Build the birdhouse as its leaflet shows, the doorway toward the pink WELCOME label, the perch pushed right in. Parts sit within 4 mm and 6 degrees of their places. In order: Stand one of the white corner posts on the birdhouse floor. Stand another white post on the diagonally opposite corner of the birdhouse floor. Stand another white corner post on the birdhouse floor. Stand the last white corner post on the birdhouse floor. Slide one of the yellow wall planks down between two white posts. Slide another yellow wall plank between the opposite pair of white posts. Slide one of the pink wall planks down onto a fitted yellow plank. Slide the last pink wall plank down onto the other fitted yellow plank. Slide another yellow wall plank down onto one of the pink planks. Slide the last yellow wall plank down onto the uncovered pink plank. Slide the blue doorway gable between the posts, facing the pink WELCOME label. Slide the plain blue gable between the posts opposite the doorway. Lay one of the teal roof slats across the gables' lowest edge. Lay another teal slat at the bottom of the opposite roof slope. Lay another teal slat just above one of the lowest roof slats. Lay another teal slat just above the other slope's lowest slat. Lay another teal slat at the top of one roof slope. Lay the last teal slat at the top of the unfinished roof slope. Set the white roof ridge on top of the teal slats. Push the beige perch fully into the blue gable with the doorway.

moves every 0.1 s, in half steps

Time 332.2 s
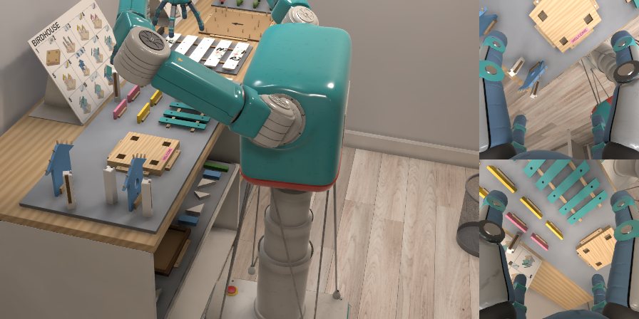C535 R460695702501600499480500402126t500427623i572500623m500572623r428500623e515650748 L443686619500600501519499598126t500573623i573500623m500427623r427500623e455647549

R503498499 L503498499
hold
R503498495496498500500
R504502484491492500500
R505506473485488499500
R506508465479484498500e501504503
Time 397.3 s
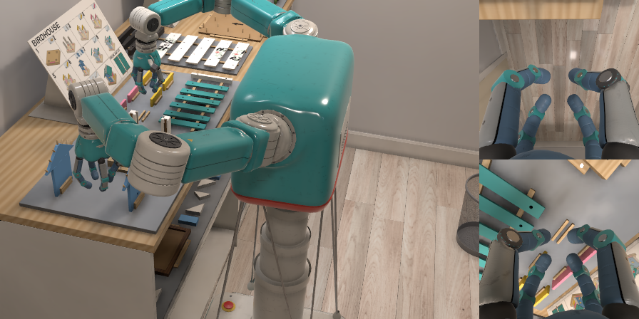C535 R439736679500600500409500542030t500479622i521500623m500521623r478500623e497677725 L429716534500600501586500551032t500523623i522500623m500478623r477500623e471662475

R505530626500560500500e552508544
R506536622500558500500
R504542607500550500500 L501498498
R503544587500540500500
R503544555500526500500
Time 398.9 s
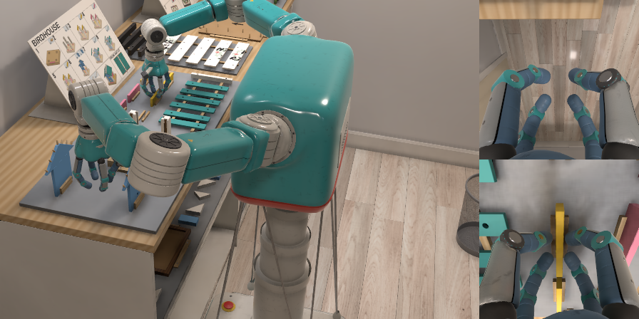C535 R441762716501600500450500586024t500481623i518500622m500518622r481500622e508688735 L429717534500600501586500551032t500523623i522500623m500478623r477500623e471662475

Rt500498501i502500501m500502501r498500501
R503498499t500499501r499500501
Rt500499501i502500501
R502498501t500503501i497500501m500497501r502500501
Rt500505500i496500500r504500500
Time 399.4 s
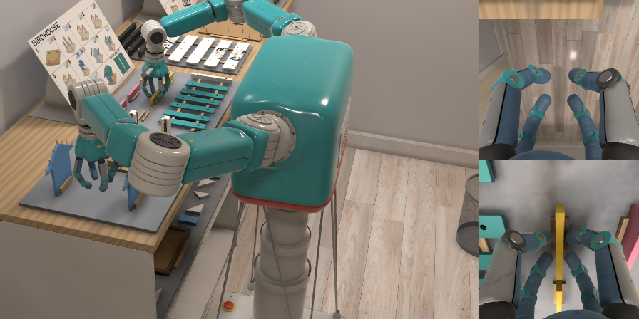C535 R441762716501600500450500586023t500482624i518500623m500518623r481500623e508689734 L429717534500600501586500551032t500523623i522500623m500478623r477500623e471662475

Rt500506500i495500500m500495500r505500500
Rt500506500i494500500m500494500r505500500
Rt500506500i495500500m500494500r505500500
Ri495500500m500494500r505500500
Rt500502499i498500499m500498499r502500499
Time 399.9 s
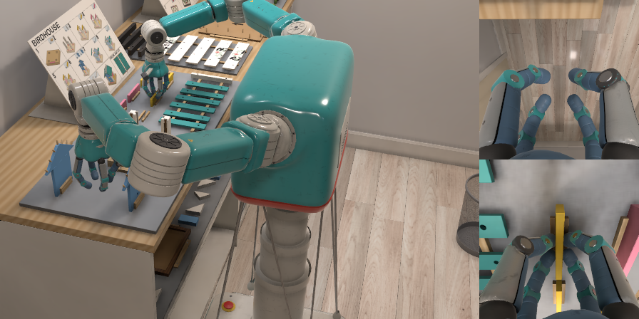C535 R441762716501600500450500586012t500488624i514500624m500513625r486500624e507689734 L429717534500600501586500551032t500523623i522500623m500478623r477500623e471662475

Rt500507496i491500495m500490494r508500495
Rt500512493i484500491m500483490r515500491
Rt500515491i479500487m500479487r519500488
R503494499
R501480498i481500489r517500490
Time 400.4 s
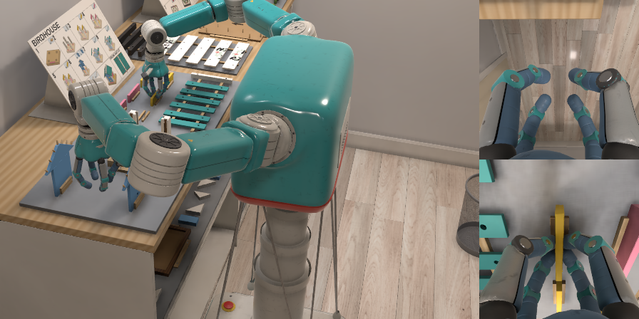C535 R441762716501600500450500586009t500489623i511500623m500511623r489500622e508689734 L429717534500600501586500551032t500523623i522500623m500478623r477500623e471662475

R501464494500496500500
R503444477500486500500e496468498
R503432454500472500500
R505426428500454500500
R505428411500442500500
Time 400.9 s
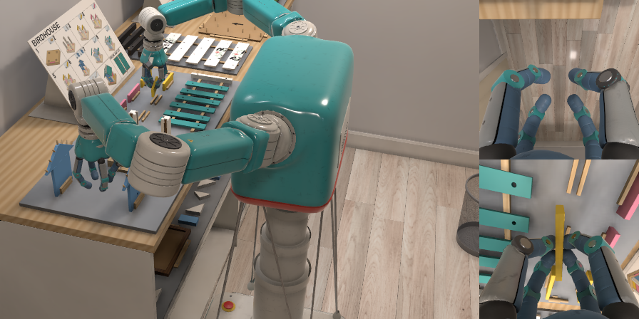C535 R441746704500600500429500571009t500489623i511500623m500511623r489500622e507681733 L429716534500600501586500551032t500523623i522500623m500478623r477500623e471663475

R505436402500436500500
R507442398500434500500
R507448398500434500500
R507452398500434500500e456476458
R505458397500434500500
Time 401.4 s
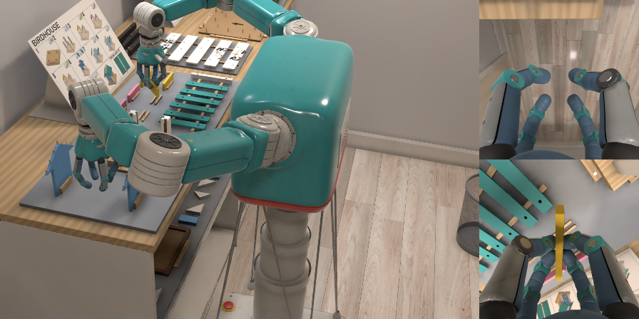C535 R442732677500600500401500517009t500489623i511500623m500511623r489500622e498675725 L429716534500600501586500551032t500523623i522500623m500478623r477500623e471663475

R507466398498434499500
R506472400498434499500
R505478402500436500500
R505492411500442500500
R507506425500452500500
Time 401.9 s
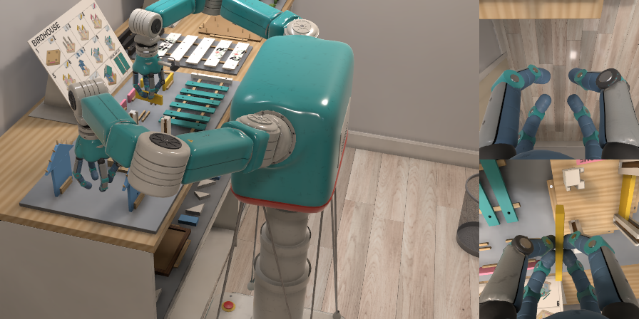C535 R443727653501600499407501464009t500489623i511500623m500511623r489500622e486674711 L429717534500600501586500551032t500523623i522500623m500478623r477500623e471662475

R505518451500468500500
R501524476499484502500
R500518491
R501506498
R503498499500500500500
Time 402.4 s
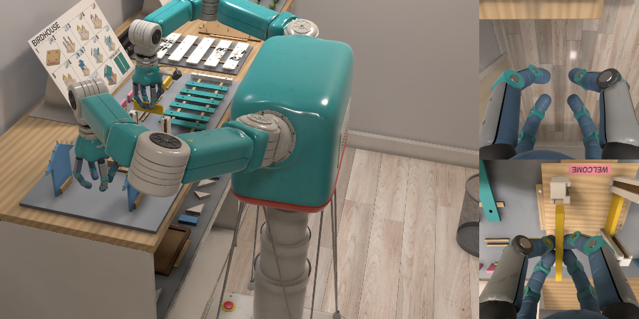C535 R443732646501600499413500450009t500489623i511500623m500511623r489500622e483677707 L429717534500600501586500551032t500523623i522500623m500478623r477500623e471662475

hold
R502498501
R503502499499498497500
R504508500
R504512500499498497500e497502496
R503516499
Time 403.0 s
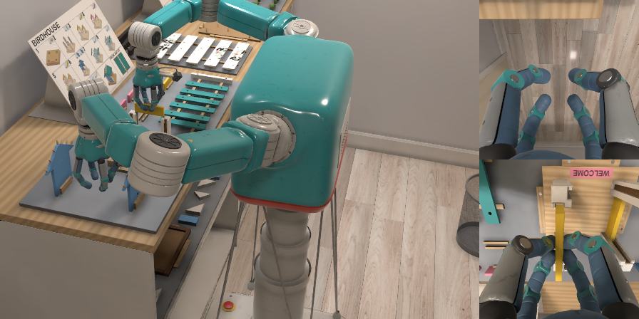C535 R444734646503600499414502449009t500489623i511500623m500511623r489500622e482678707 L429716534500600501586500551032t500523623i522500623m500478623r477500623e471662475

R500526500
R500542500
R500552500r516500491
R503558499
R503558499
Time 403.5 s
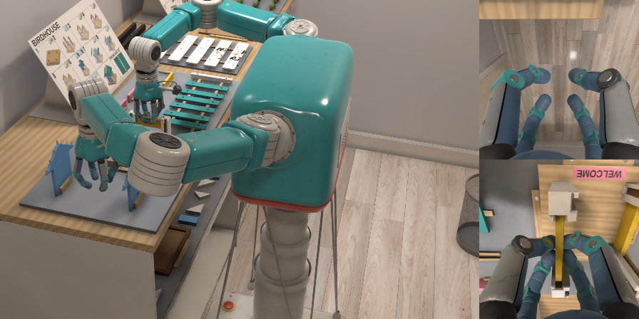C535 R444744646503600499414502449009t500489623i511500623m500511623r488500622e482684707 L429717534500600501586500551032t500523623i522500623m500478623r477500623e471662475

R502556501
R500546500
R500530500
R503514499
hold
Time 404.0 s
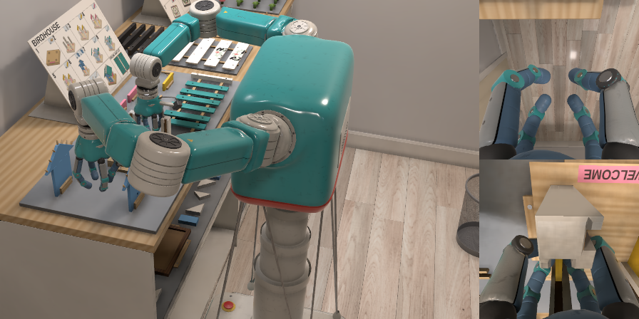C535 R444757646503600499414502449009t500489623i511500623m500511623r488500622e481690706 L429717534500600501586500551032t500523623i522500623m500478623r477500623e471662475

hold
Rt500510494i486500492m500485491r512500494
Rt500504498i495500497m500495497r504500498
Rt500499500i501500500m500501500r499500500
Rt500498500i502500500m500502500r498500500
Rt500497500i503500500m500503500r497500500
Rt500496500i504500500m500504500r496500500
Rt500494500i505500500m500506500r494500500
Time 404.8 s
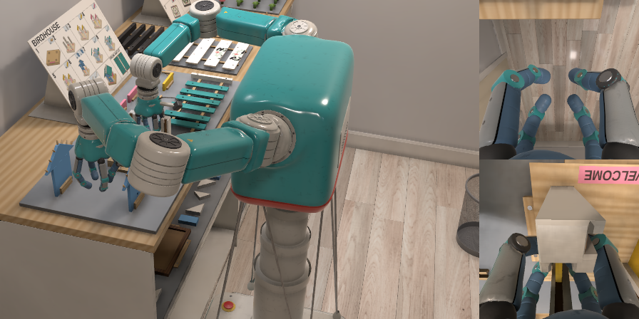C535 R444757646503600499414502449016t500485623i515500623m500515623r485500622e481690706 L429717534500600501586500551032t500523623i522500623m500478623r477500623e471662475

hold
R500496500t500498500m500503500r498500501
Ri501500500m500501500
hold
hold
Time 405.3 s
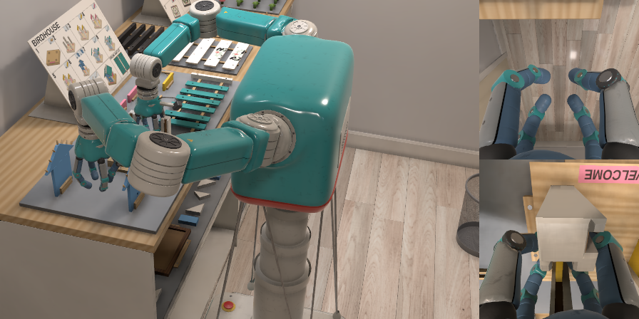C535 R444757646503600499414502449024t500481623i519500623m500519623r481500623e481690706 L429717534500600501586500551032t500523623i522500623m500478623r477500623e471662475

R503482499t500497500i503500500m500503500r497500500
R503464499
R503446499m500502500e503464504
R502434501
R501428503
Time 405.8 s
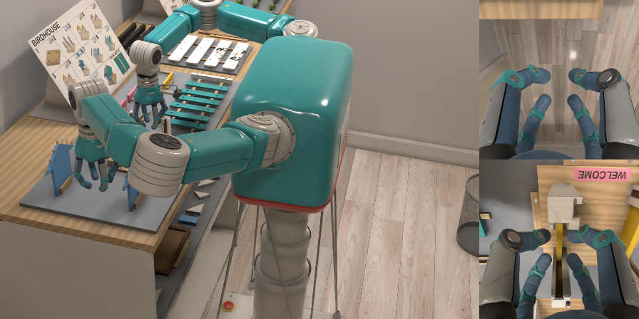C535 R444745646503600499414502449030t500478623i522500623m500521623r478500623e482684707 L429717534500600501586500551032t500523623i522500623m500478623r477500623e471663475

R497426505500506500500
R486434524502526501500
R472444546502546501500
R463462560500558500500
R459478567500562500500
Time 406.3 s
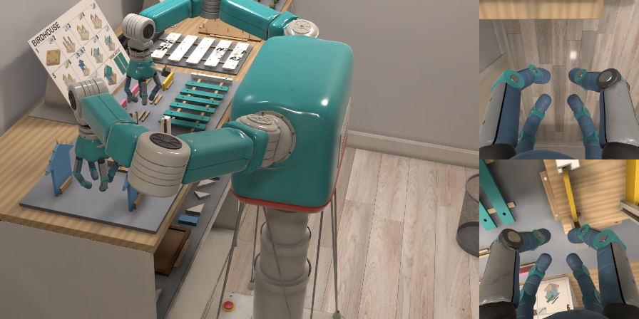C535 R439732655502600499403502476030t500478623i522500623m500521623r478500623e485676710 L429716534500600501586500551032t500523623i522500623m500478623r477500623e471663475

R458492569502564501500
R458498569502566501500e508492511
R459504567502566501500
R458510566502566501500
R459520567502564501500
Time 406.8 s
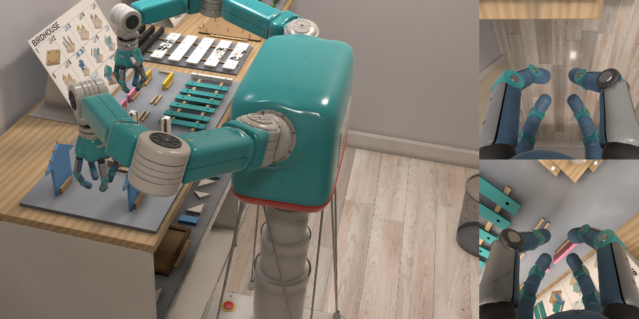C535 R427733673502600499407502536030t500478623i522500623m500521623r478500623e487676713 L429717534500600501586500551032t500523623i522500623m500478623r477500623e471662475

R457524568502564501500
R458534569502566501500
R461544563501562503500
R467556553501552503500
R475562541499540502500
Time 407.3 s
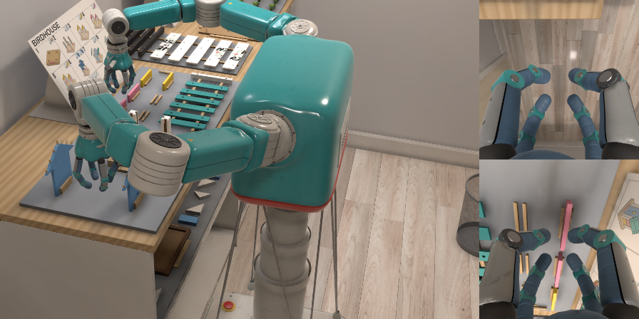C535 R416746691501600500444501583030t500478623i522500623m500521623r478500623e485683711 L429716534500600501586500551032t500523623i522500623m500478623r477500623e471662475

R486554524500522500500
R495538511502510501500
R499518502
hold
hold
hold
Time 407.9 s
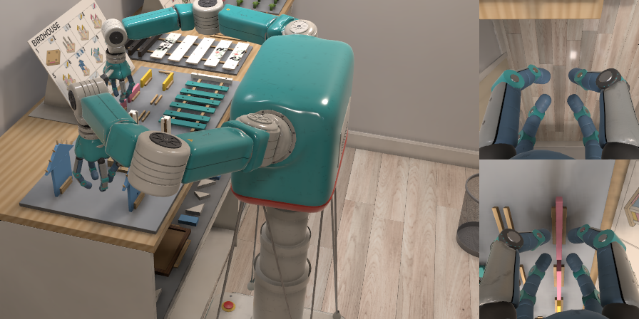C535 R414753694501600500450500587030t500478623i522500623m500521623r478500623e483689710 L429716534500600501586500551032t500523623i522500623m500478623r477500623e471662475

R503514499t500502499i497500499m500497499r504500499
R502532501t500506498i492500497m500491497r509500497e499514497
R502542501t500502499i497500499m500497499r503500499e498516495
R500536500t500505498i493500497m500493497r507500497
R501522498t500498502i503500502m500503502r497500502
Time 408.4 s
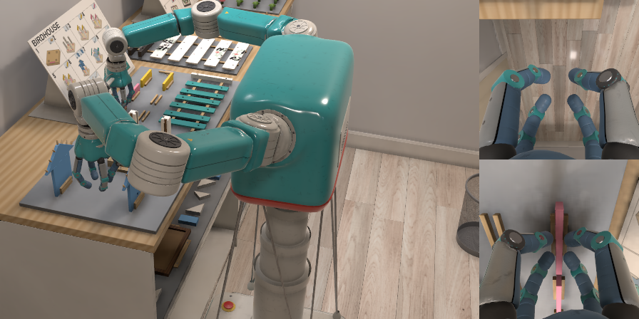C535 R414760694501600500450500586021t500482622i517500621m500516622r484500622e483692709 L429716534500600501586500551032t500523623i522500623m500478623r477500623e471662475

R503506499t500498502m500504502
hold
Rt500499500
Rr499500500
hold
Rt500505500i495500500m500495500r506500500
hold
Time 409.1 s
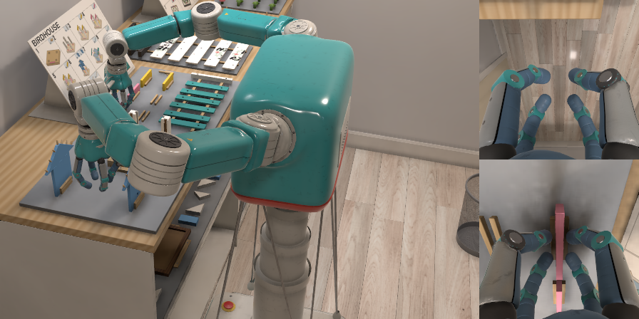C535 R414762694501600500450500586026t500480623i520500623m500520623r481500623e483693709 L429717534500600501586500551032t500523623i522500623m500478623r477500623e471662475

Rt500505500i495500500m500495500
Rt500505500i494500500m500494500r506500500
Rt500505500i495500500m500495500r506500500
Rt500505500m500499500r502500500
Rt500504497i492500496m500492496r508500495
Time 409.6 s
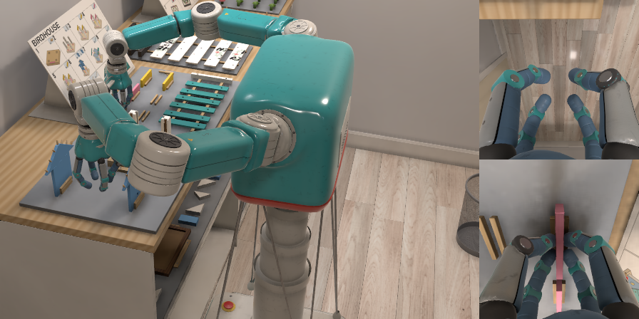C535 R414762694501600500450500586013t500488624i514500624m500514624r487500625e483693709 L429717534500600501586500551032t500523623i522500623m500478623r477500623e471662475

Rt500509494i485500491m500485491r516500490
Rt500513491i479500486m500479486r521500486
Ri481500488m500480488r519500488
R501488498m500481489
R501470498498498499500t500511494m500482489
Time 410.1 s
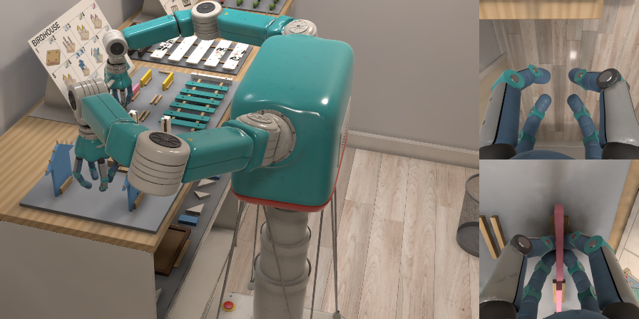C535 R414761694501600500450500586009t500489622i512500623m500512622r489500623e483693709 L429717534500600501586500551032t500523623i522500623m500478623r477500623e471662475

R506448488498492499500
R512428472500482500500
R517414448502468501500
R526410423500454500500
R532416406500442500500e498450490 Le500502500
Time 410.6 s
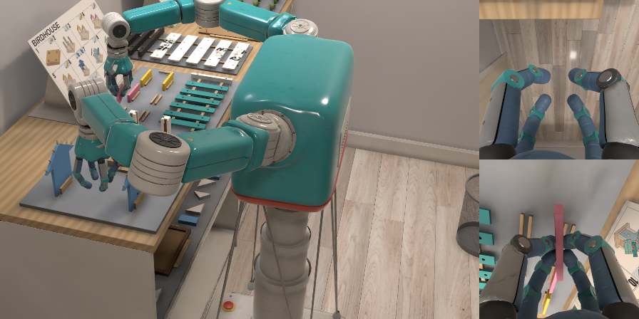C535 R418741681501600500428501569009t500489622i512500623m500512622r489500623e484683710 L429717534500600501586500551032t500523623i522500623m500478623r477500623e471662475

R537424396500436500500
R538434389500432500500
R537444387498430499500
R536454388501430498500
R537460387501430498500
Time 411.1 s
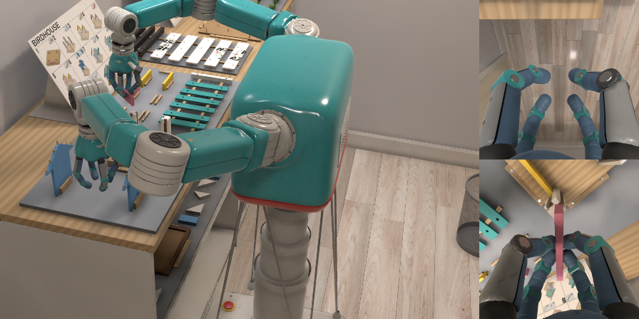C535 R427726651501600500401501512009t500489622i512500623m500512622r489500623e480674702 L429716534500600501586500551032t500523623i522500623m500478623r477500623e471662475

R537470387500430500500e480480443
R537480387498430499500
R535500396500436500500
R530522410500446500500
R523534433498460499500
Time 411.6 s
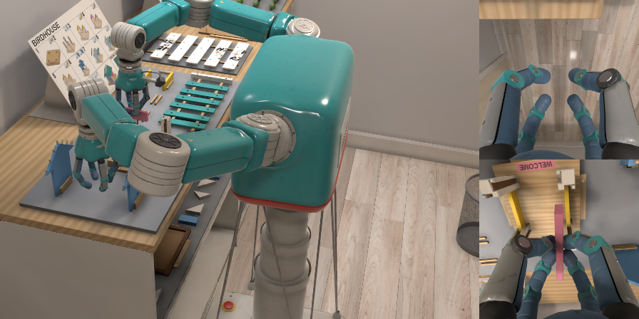C535 R436727624501600500410501456009t500489622i512500623m500512622r489500623e475673686 L429717534500600501586500551032t500523623i522500623m500478623r477500623e471662475

R514538464498478499500
R504530488
R501514498
R503500499500500500500
R503496499
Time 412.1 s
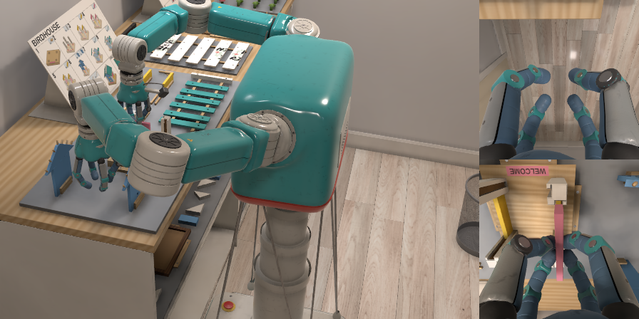C535 R437732621501600500413501450009t500489622i512500623m500512622r489500623e474677683 L429717534500600501586500551032t500523623i522500623m500478623r477500623e471662475

hold
R502500501
R502506501499502502500
R502512501
R502514501
R502522501
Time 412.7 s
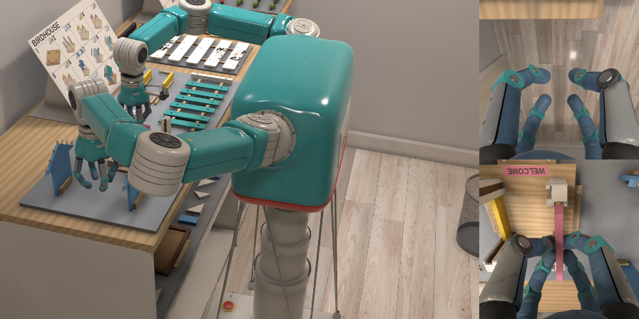C535 R437734621501600499413500451009t500489622i512500623m500512622r489500623e474678683 L429717534500600501586500551032t500523623i522500623m500478623r477500623e471662475

R503536499
R501546498
R501550498e498524499
R502546501e498522499
R502532501e497516496
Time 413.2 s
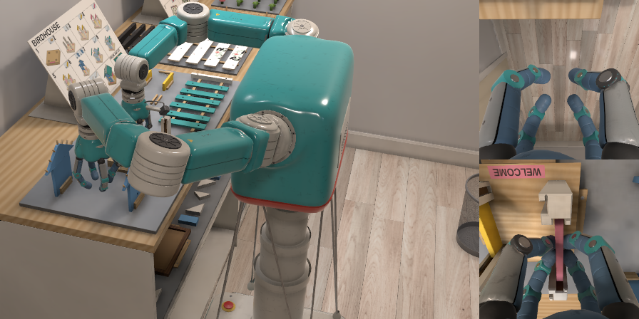C535 R437746621501600499413500451010t500489622i512500623m500512622r489500623e473684683 L429717534500600501586500551032t500523623i522500623m500478623r477500623e471663475

R502518501
R501506498
hold
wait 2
Rt500506497i490500495m500491495r509500495
Rt500501500i499500500m500499500r501500500
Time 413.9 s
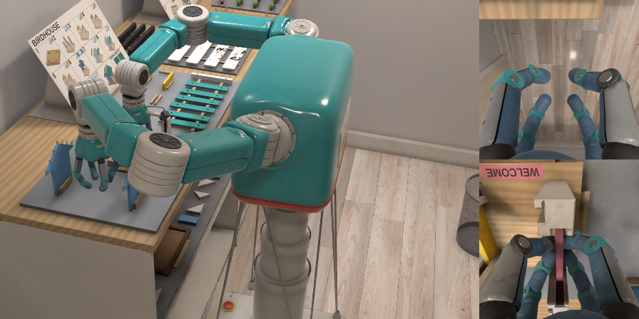C535 R437749621501600499413500451010t500489622i512500623m500512622r489500623e473686683 L429716534500600501586500551032t500523623i522500623m500478623r477500623e471662475

Rt500498500i501500500m500501500r499500500
Rt500497500i502500500m500502500r498500500
R502498501t500496499i503500499m500503499r497500499
Rt500495500i505500500m500505500r494500500
Rt500495500i505500500m500505500r494500500
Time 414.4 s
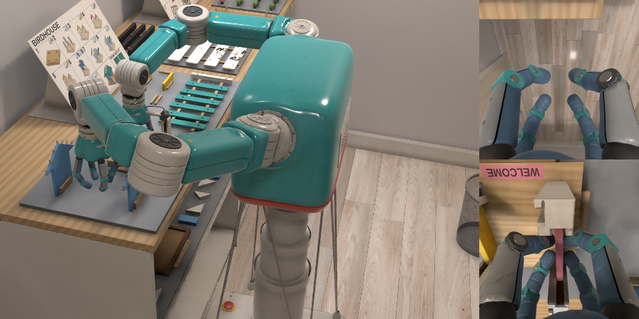C535 R437749621501600499413500451019t500484622i516500623m500516622r485500623e473686683 L429717534500600501586500551032t500523623i522500623m500478623r477500623e471663475

Rt500497500
Rt500499500i501500500m500501500r498500500
hold
hold
R503480499t500497500i503500500m500503500r497500500
R502462501
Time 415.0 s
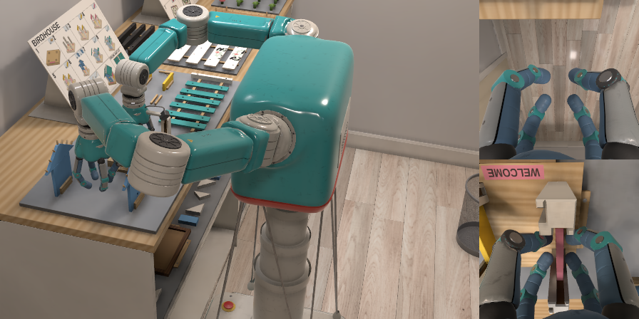C535 R437749621501600499413500451024t500481623i519500623m500519623r481500623e473685683 L429717534500600501586500551032t500523623i522500623m500478623r477500623e471663475

R501442503500502500500
R501432512500506500500
R496428543500520500500
R490436578500534500500
R485456605500546500500
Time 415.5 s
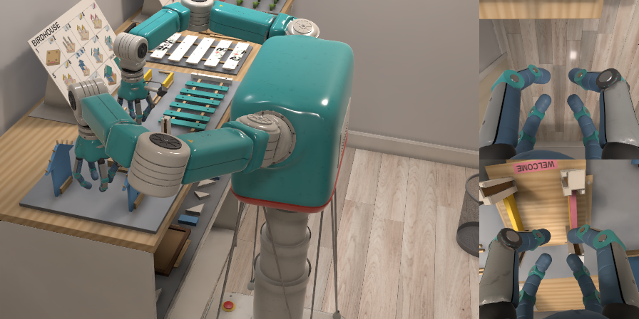C535 R436732630500600499407500464030t500478623i521500623m500522623r478500623e475677690 L429717534500600501586500551032t500523623i522500623m500478623r477500623e471662475

R482478619500554500500e531482576
R481494625501556498500
R481502625500556500500
R481510625500558500500
R480512622500556500500
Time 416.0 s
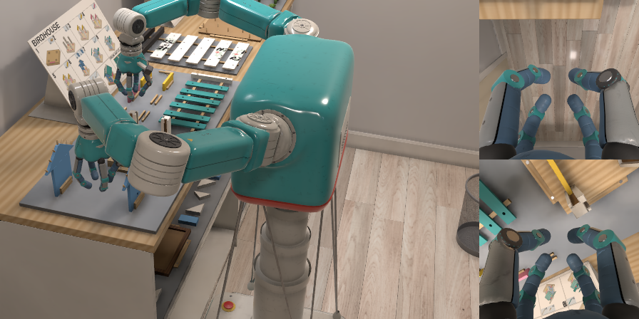C535 R431731663500600499401501515030t500478623i522500623m500522623r478500623e485676710 L429717534500600501586500551032t500523623i522500623m500478623r477500623e471662475

R480516622501556498500
R481522621500554500500e531506540
R482526623502554501500
R483530622502554501500
R482536619500554500500
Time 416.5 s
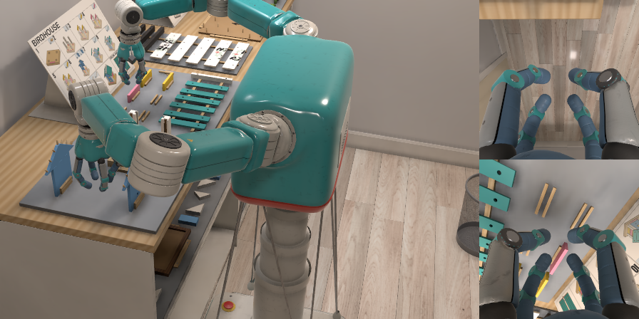C535 R425738696501600500421501561030t500478623i522500623m500522623r478500623e493679721 L429717534500600501586500551032t500523623i522500623m500478623r477500623e471662475

R482542614500552500500
R484546597502544501500
R487548579502536501500
R493544550502522501500
R497534523500512500500
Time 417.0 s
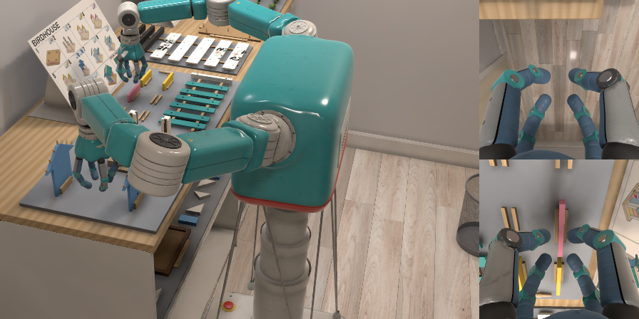C535 R422751720501600500448501586030t500478623i522500623m500522623r478500623e493687722 L429717534500600501586500551032t500523623i522500623m500478623r477500623e471662475

R501518507
R502504501
hold
hold
R502514501502500501500i498500499m500498499r502500499
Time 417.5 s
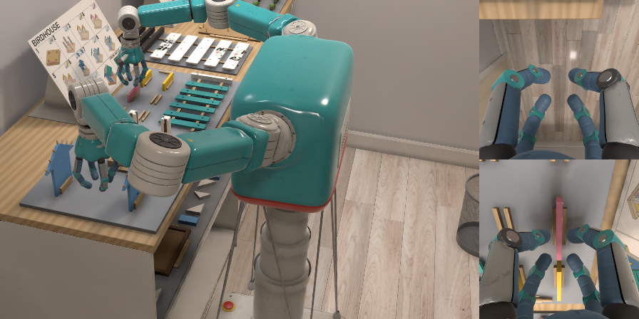C535 R422754721501600500450501587030t500478623i521500623m500522623r478500623e493689722 L429717534500600501586500551032t500523623i522500623m500478623r477500623e471662475

R502532501t500504498i492500497m500493497r508500497
R502540501t500501500i498500500m500498500r502500500
R500536500t500504499i494500498m500494498r506500498e496512494
R501522498t500507497i490500495m500490495r510500495e496508496
Rt500499501i500500501m500501501r500500501
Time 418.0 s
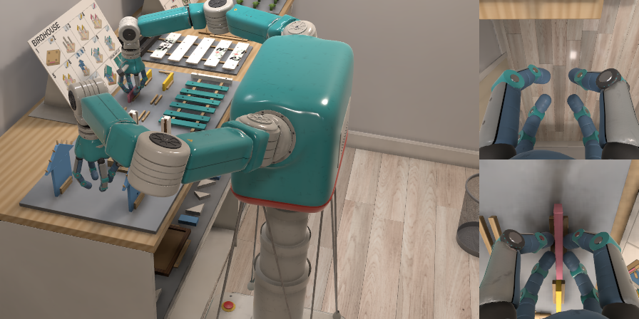C535 R422762721501600500450500587016t500484620i513500620m500513619r487500620e492693721 L429717534500600501586500551032t500523623i522500623m500478623r477500623e471662475

Rt500501500i497500499m500498500r503500499
R502496501t500503499i493500497m500494498r507500497
Rt500498501i506500502m500504502r495500502
Rt500497502i508500503m500506503r492500503
Ri510500504m500508504r491500504
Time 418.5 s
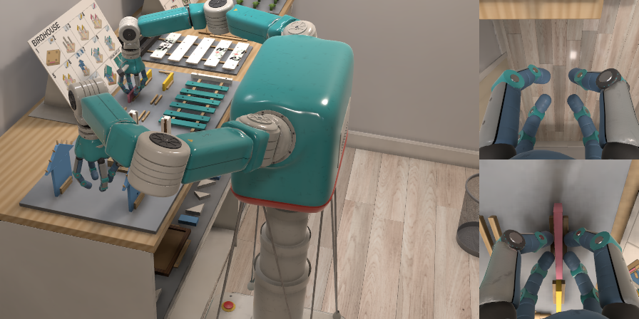C535 R422762721501600500450500587023t500481622i518500622m500518622r482500623e492693721 L429717534500600501586500551032t500523623i522500623m500478623r477500623e471662475

Ri504500502m500504502r496500502
Rt500504500i496500500m500496500r505500500
Rm500494499
Rt500505500i494500499m500494499r507500499
Rt500504501i495500500m500495500r506500500
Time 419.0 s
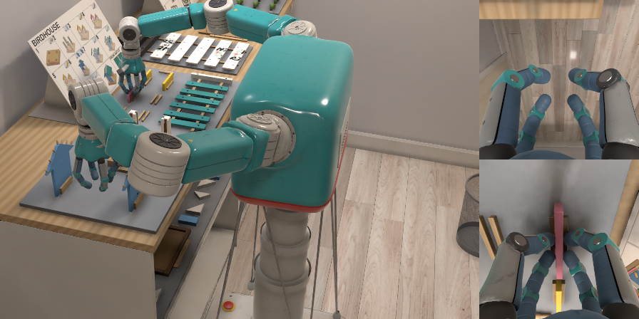C535 R422762721501600500450500587016t500485623i515500623m500515623r485500623e492693721 L429717534500600501586500551032t500523623i522500623m500478623r477500623e471662475

Rt500504500i495500500m500495500r505500500
Rt500505500i495500500m500499500r506500500
Rt500503498i497500498m500496498r504500498
Rt500507496i490500494m500489494r512500493
Rt500512493i483500489m500481489r518500488
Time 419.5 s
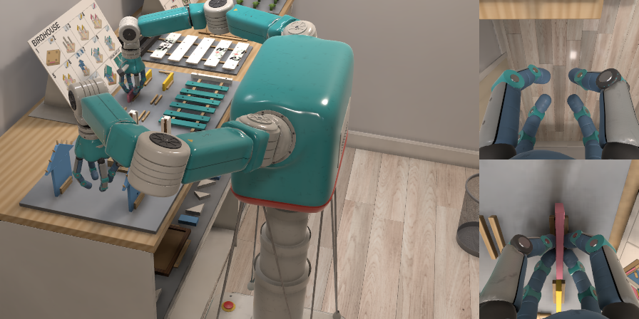C535 R422762721501600500450500587011t500488623i513500623m500513623r489500623e492693721 L429717534500600501586500551032t500523623i522500623m500478623r477500623e471662475

Rt500513493i481500489m500480488r519500488
R501490498t500512493
R502476496500498500500
R505458489500492500500
R511442470500482500500
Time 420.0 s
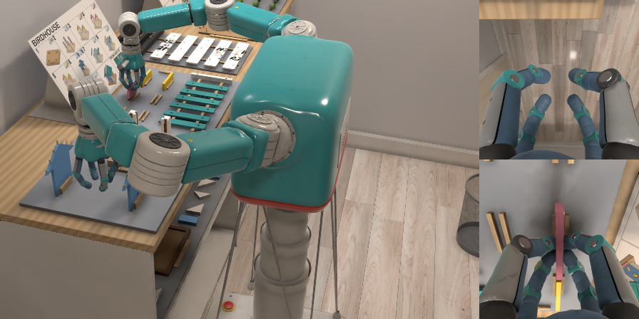C535 R422758720501600500448500585009t500489622i512500622m500512622r489500623e492691722 L429717534500600501586500551032t500523623i522500623m500478623r477500623e471662475

R518430446500468500500
R526426419500452500500
R531432404500442500500e509456505 Le501500498
R535438396500438500500
R536442390499434497500
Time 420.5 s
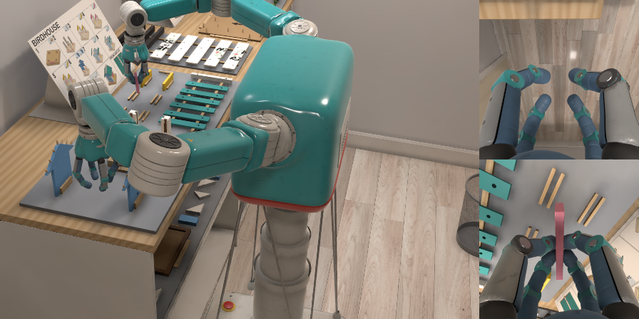C535 R428741699500600500416500555009t500489622i512500622m500512622r489500623e495680724 L429716534500600501586500551032t500523623i522500623m500478623r477500623e471662475

R536450390499434497500
R535454388498432499500
R536460388500434500500
R536464388500434500500e473480464
R536472390498434499500e472478459
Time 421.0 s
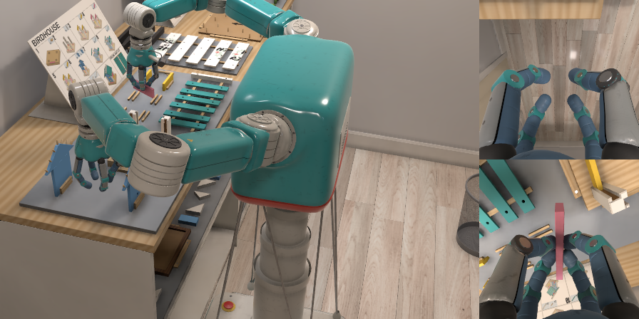C535 R437729669500600500400500496009t500489622i512500622m500512622r489500623e490674717 L429717534500600501586500551032t500523623i522500623m500478623r477500623e471662475

R534482394498436499500e469488455
R530496405500442500500
R524508427500456500500
R514520455498472499500
R507524477498486499500
